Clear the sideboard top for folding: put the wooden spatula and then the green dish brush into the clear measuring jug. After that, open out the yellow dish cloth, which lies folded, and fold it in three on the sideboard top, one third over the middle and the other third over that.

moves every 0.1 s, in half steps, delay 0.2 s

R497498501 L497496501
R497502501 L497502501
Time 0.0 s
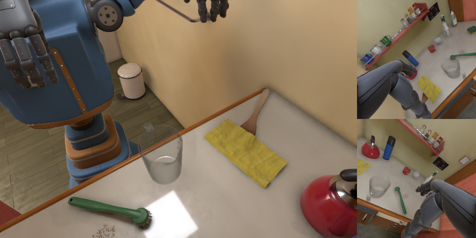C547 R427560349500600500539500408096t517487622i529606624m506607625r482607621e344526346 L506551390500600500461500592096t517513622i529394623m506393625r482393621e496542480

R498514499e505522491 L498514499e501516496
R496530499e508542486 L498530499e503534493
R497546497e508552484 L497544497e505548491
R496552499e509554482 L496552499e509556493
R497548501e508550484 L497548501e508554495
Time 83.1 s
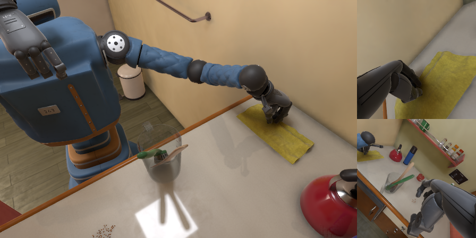C547 R425570352500600500568500427028t517516608i527577609m506544575r487540566e339547341 L571643381502600501404502471012t517467624i525439625m506438625r486442621e510630435

hold
hold
Lm500501500
L497494503i500500501
L497492503i500501500
L497484501498500499500
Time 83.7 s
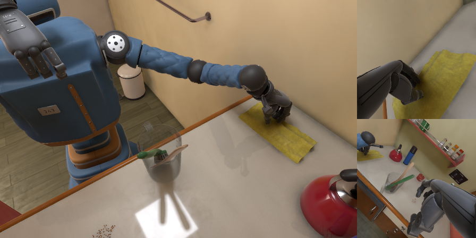C547 R425570352500600500568500427028t517516608i527577609m506544575r487540566e339547341 L571643381502600501404503471017t517469624i525435624m506437625r486437621e510630435

L498476499i500502500
L500470494
L503474486501498498500
L508482478501494498500i500501500
L514492469500494500500
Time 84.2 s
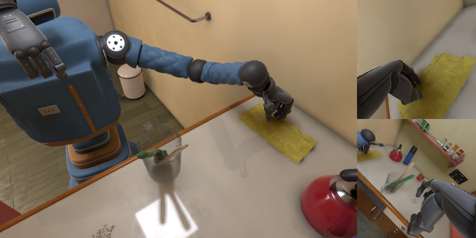C547 R425570352500600500568500427028t517516608i527577609m506544575r487540566e339547341 L572639380503600500404503471015t517469624i525437625m506438625r486437621e510628432

L515494467500494500500
L515494467
L513496471500496500500
L509496476498496499500
L502496488
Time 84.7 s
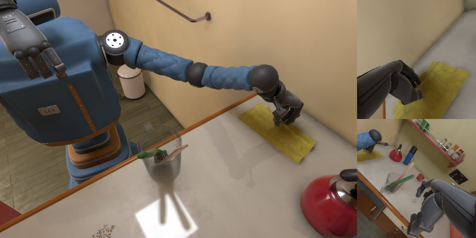C547 R425570352500600500568500427028t517516608i527577609m506544575r487540566e339547341 L576637372502600501406503466015t517469624i525438625m506438625r486437621e509623419

L499496497501498498500
hold
hold
L508500501
L520502499500498500500
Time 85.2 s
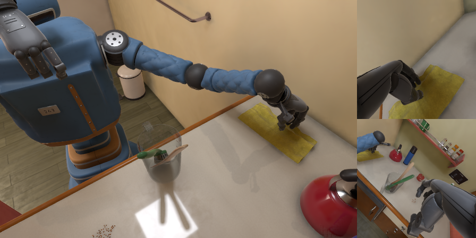C547 R425570352500600500568500427028t517516608i527577609m506544575r487540566e339547341 L578637369503600501407503464015t517469624i525438625m506438625r486437621e508622417

L524506498
L525506497499496497500
L522508498
L518510498
L511510500
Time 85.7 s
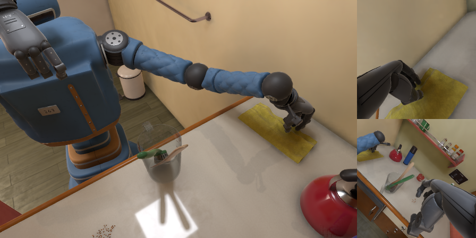C547 R425570352500600500568500427028t517516608i527577609m506544575r487540566e339547341 L584640368503600501408503462015t517469624i525438625m506438625r486437621e507618412

L502510501500498500500
L497508503
L495506502
L497504503
hold
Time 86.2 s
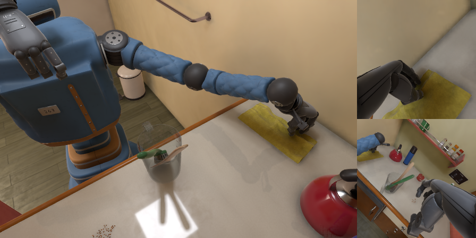C547 R425570352500600500568500427028t517516608i527577609m506544575r487540566e339547341 L586643368503600501408503461015t517469624i525438625m506438625r486437621e507618411

hold
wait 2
Lt500496500i500503500m500503500r500502500
Lt500494500i499506500m500505500r500504500
Lt500494500m500505500r500504500
Lt500494500i499506500m500505500r500504500
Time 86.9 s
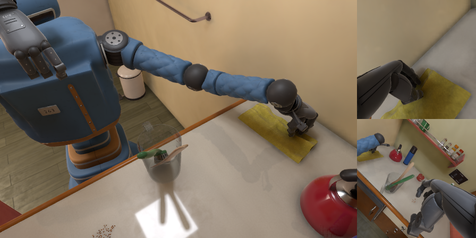C547 R425570352500600500568500427028t517516608i527577609m506544575r487540566e339547341 L586644368503600501408503461010t517466624i525440625m506440625r486439621e507618411

Lt500494500i499506500m500505500r500504500
Lt500494500i499507500m500505500r500504500
Lt500494500i499507499m500506500r500504500
Lt500494499m500506499r500504500
Lm500502499r501507500
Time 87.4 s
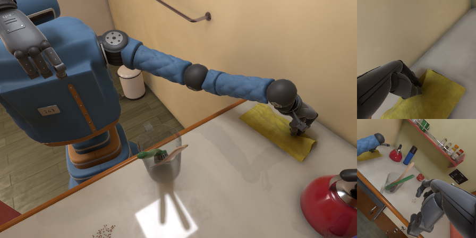C547 R425570352500600500568500427028t517516608i527577609m506544575r487540566e339547341 L586644368503600501408503461000t516460625i524448625m506448625r487445621e507618411

Lt501490497i499506498m500502499
Lt502486495i499508497m500503498
Lt502485495i499509497m500504498r500502500
hold
hold
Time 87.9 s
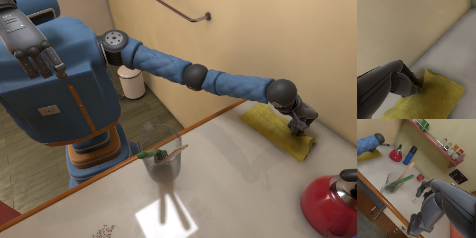C547 R425570352500600500568500427028t517516608i527577609m506544575r487540566e339547341 L586644368503600501408503461000t515457624i524449625m506449625r487452621e507618411

Lm500504498
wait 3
L495496502
L494488500
L491482496500502500500
L483474494
L480472490501504498500
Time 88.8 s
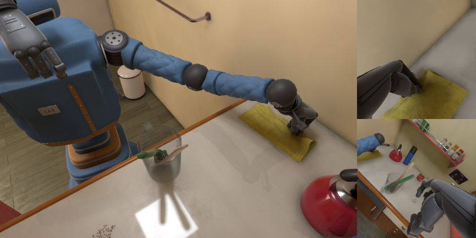C547 R425570352500600500568500427028t517516608i527577609m506544575r487540566e339547341 L586643368503600501408503461000t515457624i524450625m506449625r487453621e507618411

L482476491
L483482494500504500500
L489488496t502500500i500499500m500499500r500496500
Li500498500
hold
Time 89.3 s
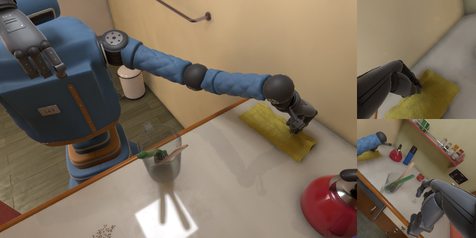C547 R425570352500600500568500427028t517516608i527577609m506544575r487540566e339547341 L582638365504600501407504465000t515458624i524450625m506449625r487452621e507618411

Lt502498499
Lm500501500
hold
Lt501498499
hold
Li500497500
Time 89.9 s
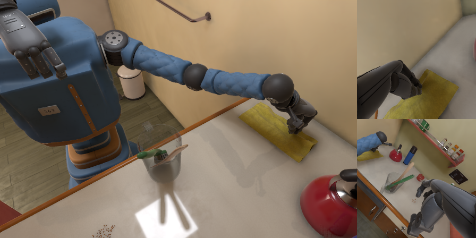C547 R425570352500600500568500427028t517516608i527577609m506544575r487540566e339547341 L582638365503600501407503464000t515461624i524451624m506449625r487449621e507618411

hold
hold
hold
Li500497500
Li500497500
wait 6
Li500497500
Li500497500
Lt501498499i500497500
Li500496500
Li500497500
Lt501496499i500497500m500500499
Li500497500
Li500497500
Li500497500m500501500
Li500497500
Li500497500
Lt501497499i500497500
Li500497500
Li500497500
Li500497500
Li500497500
Li500497500
Li500497500
Li500497500
Li500497500
Li500496500
Li500496500
Li500496500
Li500497500
Li500497500
Li500497500
Li500496500
Li500496500
Li500496500
Li500497500
Li500497500
Li500497500
Li500496500
Li500496500
Li500496500
Li500497500
Li500497500
Li500497500
Li500496500
Li500496500
Li500496500
Li500497500
Li500497500
Li500497500
L496496500t501499499i501494501m500499500r500498500
L497496497499500502500t500509500i501485502m500490501r499490501
L497496490t500522501i503473502m500481502r498483501
L496494488499500502500t500527500i503473499m500473500r498474500
L495496490i502481499m500481499r498481499
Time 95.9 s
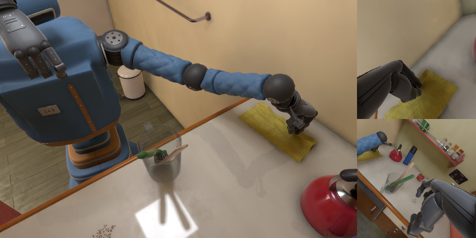C547 R425570352500600500568500427028t517516608i527577609m506544575r487540566e339547341 L582638364502600501407502464014t515469624i525437627m506440626r486439622e506617409

L497496490497498501500t501509499i501491498
L497496490i500498499m500497499
L495496490499500502500t501500500r500499500
L497496490499500502500m500499500
L497496490
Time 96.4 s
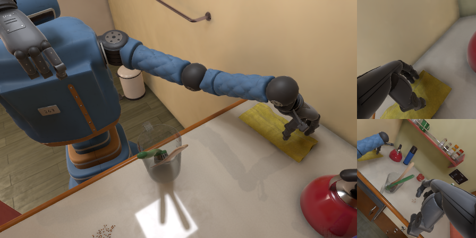C547 R425570352500600500568500427028t517516608i527577609m506544575r487540566e339547341 L582638360500600500407500464052t516488623i527419625m506421624r484420621e505613405

L495496490499498502500
L495496490t501499500i500501500
L496496492499500502500
hold
hold
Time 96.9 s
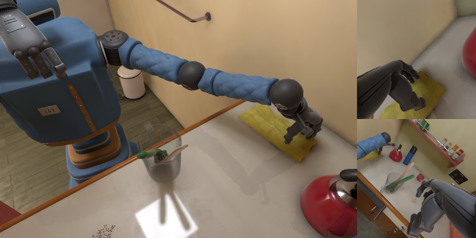C547 R425570352500600500568500427028t517516608i527577609m506544575r487540566e339547341 L582638357498600499407498463051t517487623i527420625m506420625r484420621e503608400

hold
hold
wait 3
L492496505
hold
hold
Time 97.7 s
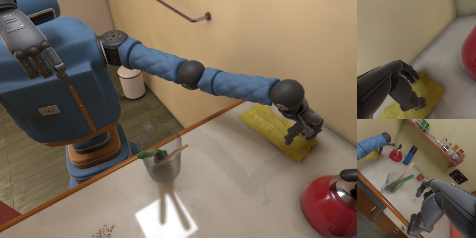C547 R425570352500600500568500427028t517516608i527577609m506544575r487540566e339547341 L582638357498600499407498463051t517487623i527420625m506420625r484420621e503608401

hold
L495504502
L495514502
L497518503
L497516503
L495514502
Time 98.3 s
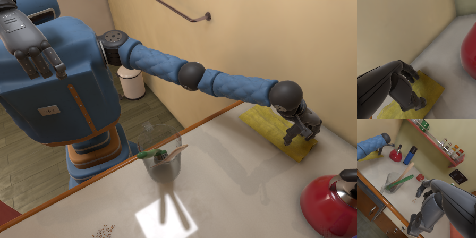C547 R425570352500600500568500427028t517516608i527577609m506544575r487540566e339547341 L582640357498600499407498463051t517487623i527420625m506420625r484420621e503611401

L495512502
hold
hold
L495496502
hold
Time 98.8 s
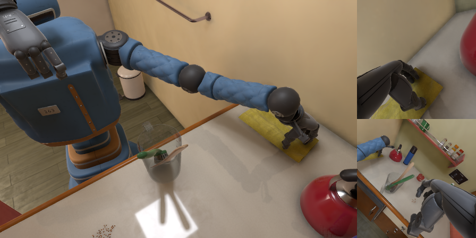C547 R425570352500600500568500427028t517516608i527577609m506544575r487540566e339547341 L582644357498600499407498463051t517487623i527420625m506420625r484420621e503613402

Lt500497500i500503500m500503500r500503500
L500496504t500491500i499508500m500508500r501508500
L504498506t500488500i499512500m500512500r501512500
L504496506t500489500i499512500m500512500r501512500
L502496507501498498500t500491500i499505500m500505500r500505500
L500496506t500498500i500505500m500504500r500504500
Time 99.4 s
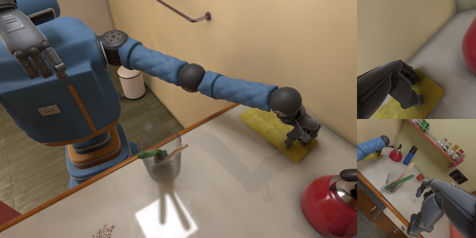C547 R425570352500600500568500427028t517516608i527577609m506544575r487540566e339547341 L584644358498600499407498463028t517476623i525431625m506431625r486432621e503610401

L500496504t500498500
L500496504m500501500r501506500
L500498506t501494499i500504499m500502499r501506500
L500496506t500501500i500501500m500501500r500501500
L498496506t500497500i500502500m500501500r500503500
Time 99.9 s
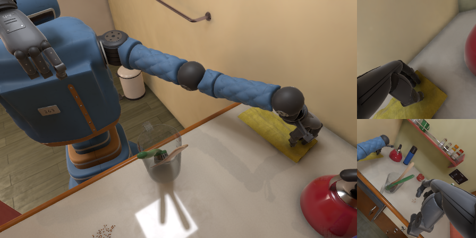C547 R425570352500600500568500427028t517516608i527577609m506544575r487540566e339547341 L585644358499600500407498462018t517471623i525437625m506435624r486439621e502608399

L496496505t500494499i500504499m500502500
Lt500500501i500498500m500499500r500496500
Lm500499500
Lt500504501
Lr500499500
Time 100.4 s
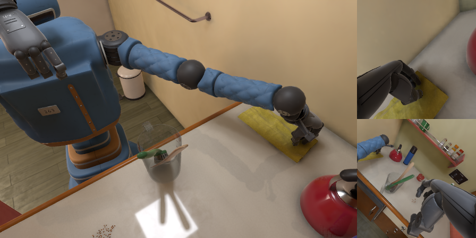C547 R425570352500600500568500427028t517516608i527577609m506544575r487540566e339547341 L586644359499600500407498462016t517469624i525437624m506436624r486437621e502606399

hold
hold
L494498504503500493500
L492500504506500485500
L492502504
L494502504501500496500
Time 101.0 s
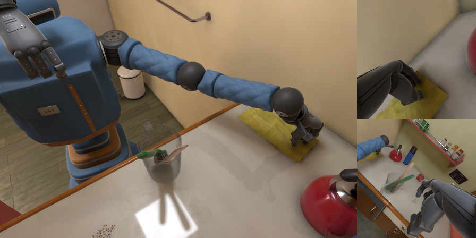C547 R425570352500600500568500427028t517516608i527577609m506544575r487540566e339547341 L586644359504600501407504462018t517471624i525436625m506436624r486436621e503612401

hold
hold
Lt499497500i500502500m500502500r500503500
Lt499494500i500505500m500504500r500505500
Lm500504500r500505500
Lt500495500i500505500m500504500r500506500
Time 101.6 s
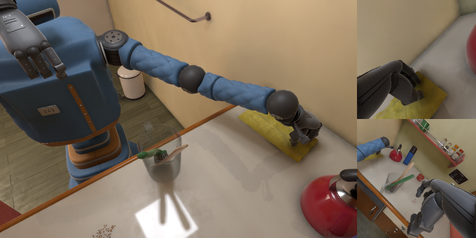C547 R425570352500600500568500427028t517516608i527577609m506544575r487540566e339547341 L586644359506600502407506463015t517469624i525437625m506437624r486437621e503614402

Lt500495500i500505500m500505500r501506500
Lt500495500i500505500r501506500
Lt500495500i499505500m500505500r501506500
Lt500495500i499506500m500505500r501506499
Lt500495500i499506499m500505500r500506499
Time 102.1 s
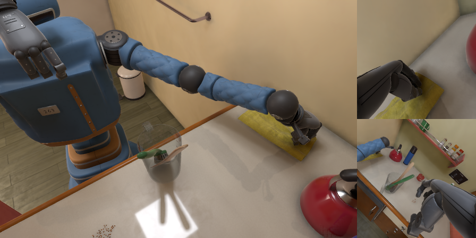C547 R425570352500600500568500427028t517516608i527577609m506544575r487540566e339547341 L586644359506600502407506463000t516460624i524445625m506444624r487446622e503614402

Lt500494500i499506499m500505500
Lm500506499
Lt501494498m500502499
Lt502488496i499508497m500504498
Lt502483494i499511496m500505497
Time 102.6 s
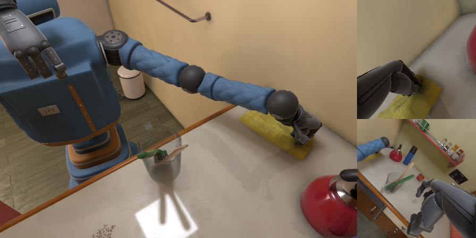C547 R425570352500600500568500427028t517516608i527577609m506544575r487540566e339547341 L586644359506600502407506463000t516458625i524448625m506448626r487453621e503614402

Lt502483494i499511496
hold
hold
hold
hold
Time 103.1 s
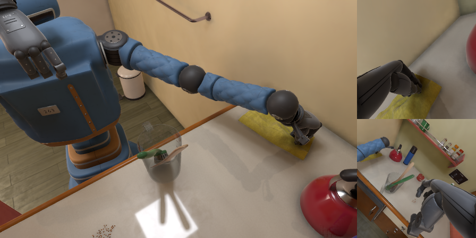C547 R425570352500600500568500427028t517516608i527577609m506544575r487540566e339547341 L586644359506600502407506463000t516457624i524449625m506448625r487453621e503614402

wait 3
L495500502
L493490502
L492478499501500498500
L491468496
L488468498501500498500
L491480501
hold
hold
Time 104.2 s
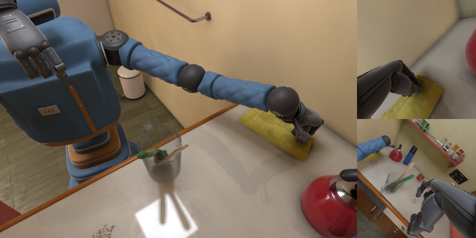C547 R425570352500600500568500427028t517516608i527577609m506544575r487540566e339547341 L585639358507600503408508463000t516457624i524449625m506448625r487453621e503612401

hold
L488490498503500499500
L481482493504500495500
L478474490505502493500
L478474490505502491500
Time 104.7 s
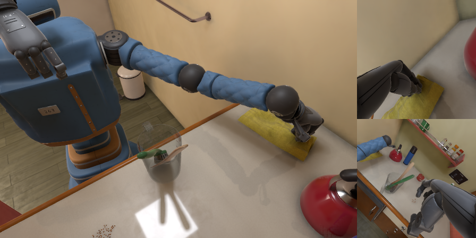C547 R425570352500600500568500427028t517516608i527577609m506544575r487540566e339547341 L583637357508600504408509463000t516457624i524449625m506448625r487453621e503612401

L478476490505500493500
L482480491504500495500
L489486496503500497500
hold
L495496502
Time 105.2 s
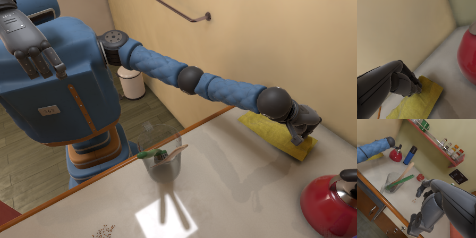C547 R425570352500600500568500427028t517516608i527577609m506544575r487540566e339547341 L580632354514599508408516464000t516457624i524449625m506448625r487453621e502613400

hold
L495496502
hold
L491498501
L481498493501502498500e499506504
L468498484503506497500
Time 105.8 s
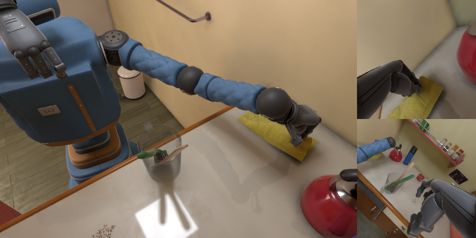C547 R425570352500600500568500427028t517516608i527577609m506544575r487540566e339547341 L579632354514599509408516464000t516457624i524449625m506448625r487453621e502613400

L456498479503508497500
L452502475503510497500
L452506475504510495500
L454510474504508495500
L458514476503508497500
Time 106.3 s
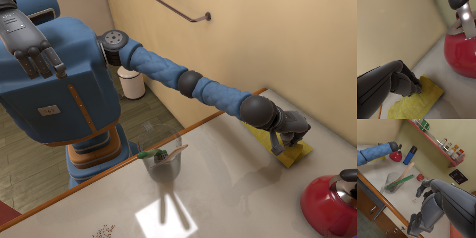C547 R425570352500600500568500427028t517516608i527577609m506544575r487540566e339547341 L569634348518598510406520472000t516457624i524449625m506448625r487453621e502620401

L459518478505508498500
L461520479505508498500
L465518480503508497500
L471516485503506499500
L480510490
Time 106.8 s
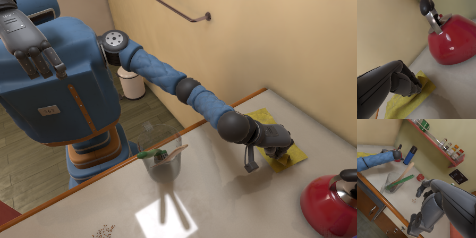C547 R425570352500600500568500427028t517516608i527577609m506544575r487540566e339547341 L559639341522597513405524480000t515457624i524449625m506448625r487453621e500626400

L491502496500502500500
hold
hold
hold
hold
hold
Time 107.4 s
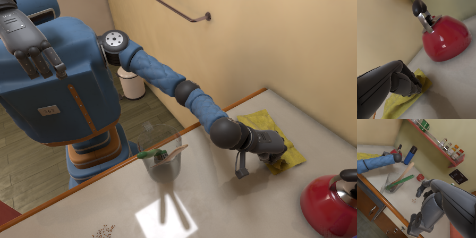C547 R425570352500600500568500427028t517516608i527577609m506544575r487540566e339547341 L557641340522597513405524481000t515457624i524449625m506448625r487453621e499627400

L498494499
hold
L497496501
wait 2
L497496501
L497498501497498503500
L497500501492494510500
L499502504487490517500
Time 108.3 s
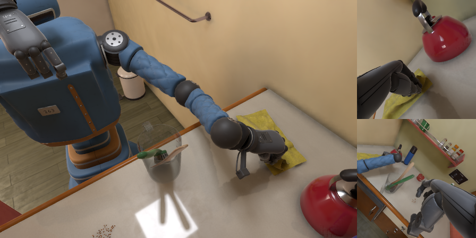C547 R425570352500600500568500427028t517516608i527577609m506544575r487540566e339547341 L557641340521597512405523481000t515457624i524449625m506448625r487453621e499627400

L499504504484490520500
L499504504487492517500
L497500503491494512500
L497498503495496507500
L497496501497498501500
